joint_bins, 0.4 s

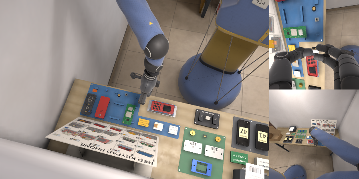R joints 117 55 -126 123 -67 -5 -32, 678 -353 65, 20 -3 -98, -98 -11 -19, 5, tips 0 -15 159, 15 15 161, -15 9 159. Torso joints 616. Base. Camera 1007 -214 1012, -33 -20 -92, -46 89 -3

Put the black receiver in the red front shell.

125 106 136 147 133 107 167 0 128 128 128 128 128 128 128 128 128 128 128 128 128
